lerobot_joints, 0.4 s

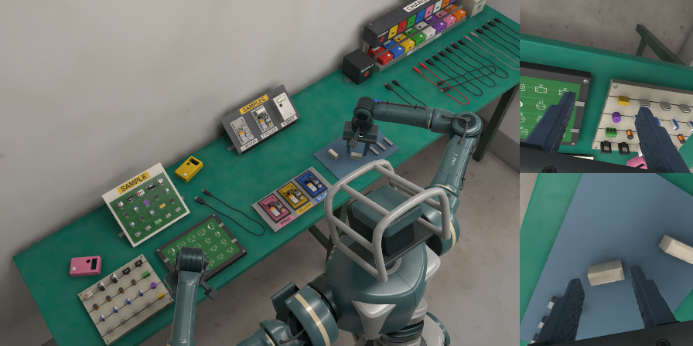R joints 116 66 -119 102 99 -83 82, 445 -360 48, 0 0 -100, 76 65 0, 46. L joints 125 90 -104 129 -91 101 -142, 344 392 133, 22 14 -97, -1 99 14, 60. Torso joints 263. Base. Camera -282 543 1474, 49 -33 -81, -60 -80 -3
{"right_j1.pos": 115.7, "right_j2.pos": 65.8, "right_j3.pos": -119.2, "right_j4.pos": 101.7, "right_j5.pos": 99.0, "right_j6.pos": -82.6, "right_j7.pos": 82.1, "right_grip.pos": 42, "left_j1.pos": 125.0, "left_j2.pos": 89.5, "left_j3.pos": -104.0, "left_j4.pos": 129.0, "left_j5.pos": -90.6, "left_j6.pos": 101.3, "left_j7.pos": -142.5, "left_grip.pos": 55, "t1.pos": 262.9, "forward.pos": 0.0, "left.pos": 0.0, "turn_left.pos": 0.0}

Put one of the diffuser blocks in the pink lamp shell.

{"right_j1.pos": 114.2, "right_j2.pos": 65.4, "right_j3.pos": -119.4, "right_j4.pos": 101.1, "right_j5.pos": 98.9, "right_j6.pos": -81.5, "right_j7.pos": 81.8, "right_grip.pos": 42, "left_j1.pos": 125.0, "left_j2.pos": 89.5, "left_j3.pos": -104.0, "left_j4.pos": 129.0, "left_j5.pos": -90.6, "left_j6.pos": 101.3, "left_j7.pos": -142.5, "left_grip.pos": 55, "t1.pos": 262.9, "forward.pos": 0.1, "left.pos": -0.1, "turn_left.pos": 0.0}
